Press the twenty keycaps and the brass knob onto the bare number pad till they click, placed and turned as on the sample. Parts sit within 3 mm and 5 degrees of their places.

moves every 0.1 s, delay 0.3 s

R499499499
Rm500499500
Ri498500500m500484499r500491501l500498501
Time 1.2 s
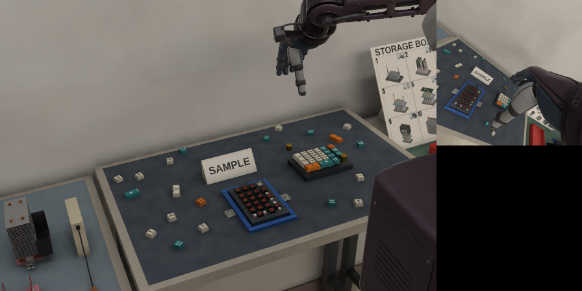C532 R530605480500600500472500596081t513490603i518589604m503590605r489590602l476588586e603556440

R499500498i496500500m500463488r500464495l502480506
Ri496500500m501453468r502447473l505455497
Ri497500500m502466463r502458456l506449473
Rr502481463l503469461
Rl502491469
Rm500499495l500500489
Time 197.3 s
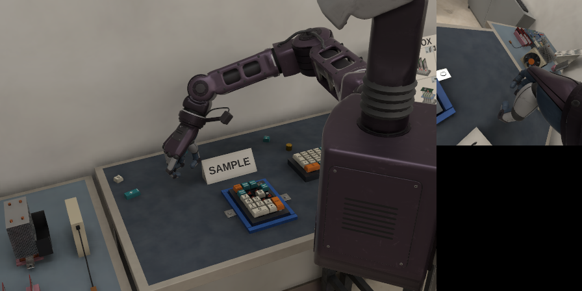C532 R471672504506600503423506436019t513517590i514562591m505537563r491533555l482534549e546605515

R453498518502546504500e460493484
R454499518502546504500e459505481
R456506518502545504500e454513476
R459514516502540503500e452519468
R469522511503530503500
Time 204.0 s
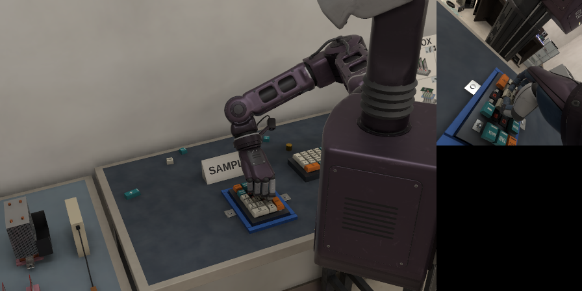C532 R518680489501600496537496407006t514525590i515551592m505537556r492534551l482534545e565610517

hold
hold
R500500499t500502499i500498499
Rt499500500i499500500
R500501499t499498500i499502500
R500499499t500497500i500503500
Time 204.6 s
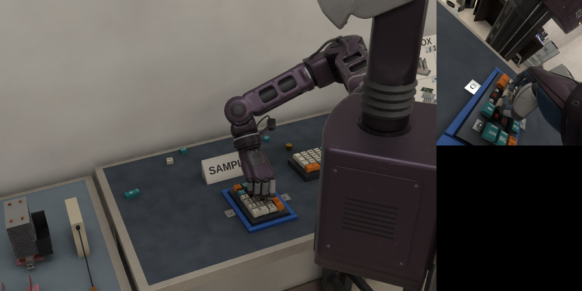C532 R518680489501600496537496407006t515525590i515551592m505537556r492534551l482534545e565610517

R500494499
R499489500501500500500t501500500i500503500m500500502r500500501l500500501
R497491504507500502500t500501500m500500504r500499502l501499502
R494496509513500504500m500500504r500499504l500499503
R494499509513500504500m500500503l501499502
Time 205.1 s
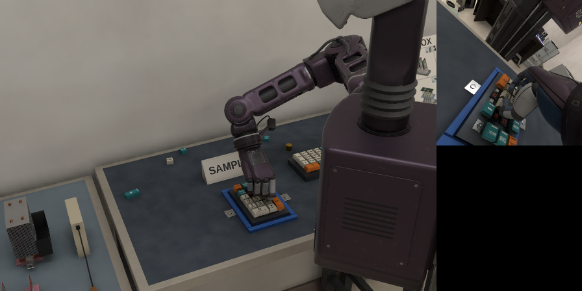C532 R518680489501600496537496407010t515522590i515554592m505537556r492534551l482534545e565610517

R496499506509500503500m500500502l500499502
R498500502504500502500l500500501
Rm500500501l500500501
Rr500500501
hold
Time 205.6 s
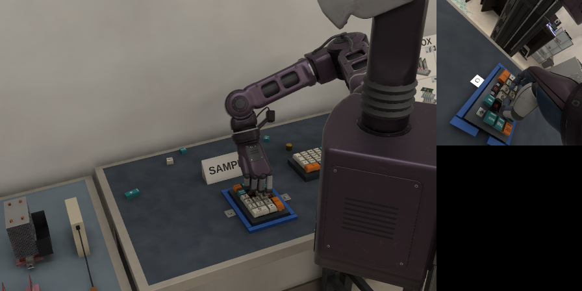C532 R516677492496599512536512408010t515523590i515556592m505536561r492533555l482533549e567608517

hold
R505499492491506497500
R509500485483511494500
R507505488486509495500
R503509494
R500508498
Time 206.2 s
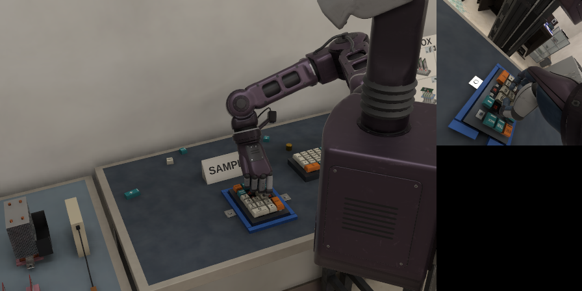C532 R517677491498600506532506405010t515523590i515556592m505536562r492533556l482533550e567609517

hold
hold
hold
R500500499t500505500i500495500
R500501498
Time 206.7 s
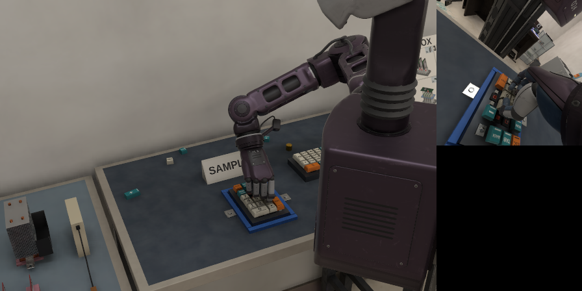C532 R518680488501600497527497404010t515523590i515556592m505536562r492533556l482533550e568610517

Ri501495500
Rt500498500i501495500
Rt500497500i501495500
Rt500498500i500499500
Rt500502499i500498498m500500499r500501499
R500500500500499501500t500503499i500498498m500500497r500500498l500500498
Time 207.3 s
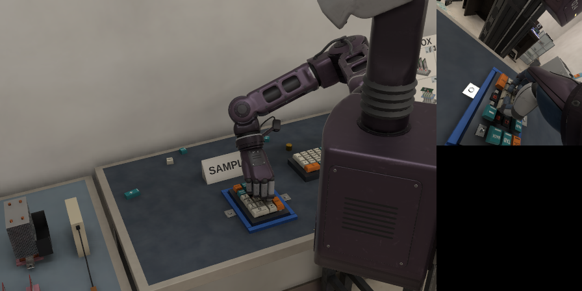C532 R518681488501600497527497404005t514526591i516549592m505536562r492533556l482533550e567610517

R500499500500497501500t500504498i500497498r500500497l501500498
R500499499500494500500m500500497
R500500499500492500500t501503499m500500497r500500498l501500498
R499500499500492500500r500500498
R500500499500495500500m500500498
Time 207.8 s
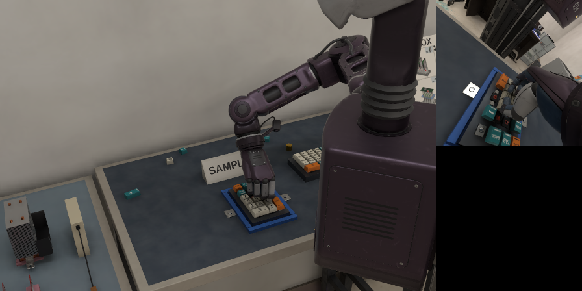C532 R518681488500600497529497404005t514525590i515549592m505536559r492534553l482533548e568610517

hold
Rt500503498i501496498r500501499l500501499
hold
hold
R500499499t500502499i500498499
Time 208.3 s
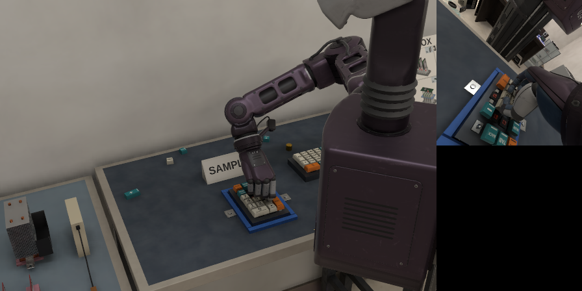C532 R518681488501600497538497408005t515525591i515549592m505536556r492533551l483533546e565611517

Rt500500501i499500500r500499500l500499500
Rt500498500i500502500
R500498499t500495501i500505500
R500494499t500498500i500506500m500500502r500500501l500500501
R499490500501500500500i499504500m500500504r500501503l500500502
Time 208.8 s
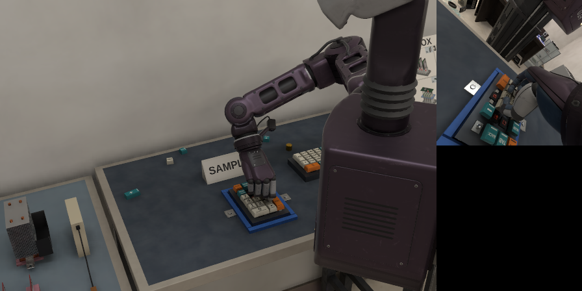C532 R518681488501600497538497407005t515525591i515549592m505536556r492534551l482533545e565611517

R496491505507500502500m500500505l500500503
R493496510513500504500r500501503l500500503
R493499510512500505500m500500502r500500502
R495500507508500503500
R497499503504500502500m500500501
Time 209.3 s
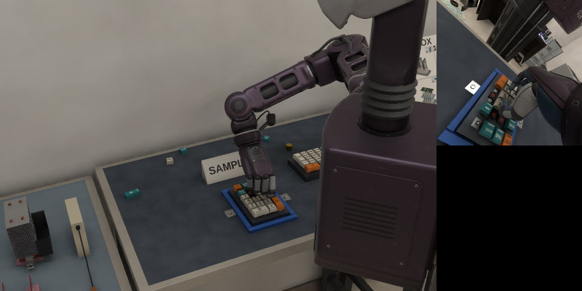C532 R517678490499600502538503407010t515523591i514555592m505536561r492534553l482533548e566610517

hold
Rl500500501
hold
hold
R501505499
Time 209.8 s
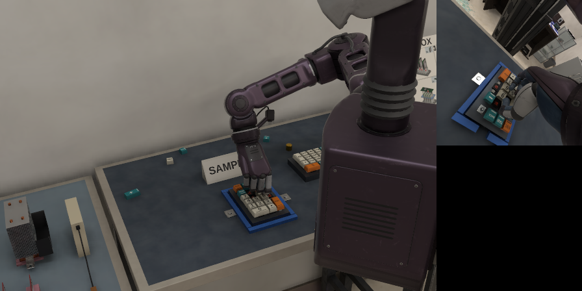C532 R515677493495599513537514408010t515523591i514555592m505536562r492534555l482533550e567609517

R501511499
R501515499501500499500
R500515499
R500512500
R500508501i499504504
R500499502i498506506e501497500
R500490502i498507506e504492501
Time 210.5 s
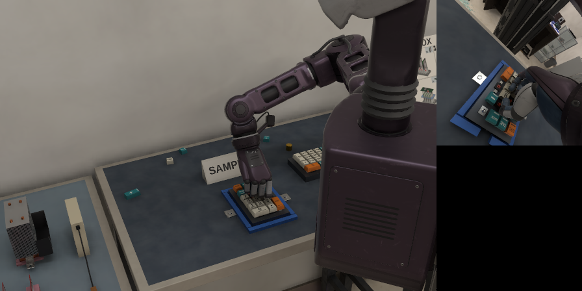C532 R516681492496599513538514408009t515523591i515552588m505536562r492534555l482533550e565610517

R500490501i498506505e503495500
R500493499i500502501
Rt499500500i500498499
Ri501498498
hold
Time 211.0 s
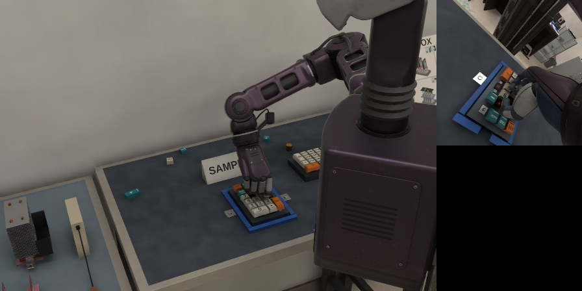C532 R516679493495599513538514408011t515523591i514558594m505536562r492534555l482533550e566609517

R500495500500501500500t499494500i499505499
R500487502500504500500
R501484507499513500500
R502485515499525500500i500502500
R503491524498537500500
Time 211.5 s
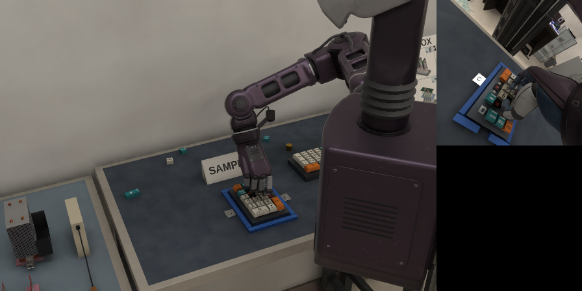C532 R516677493496599513537514408015t514520591i514559592m505536562r492534555l482533550e567608517

R504496529498545500500
R504499531498548501500
R504499532498549501500
R505499532498549501500
R505500532498549502500
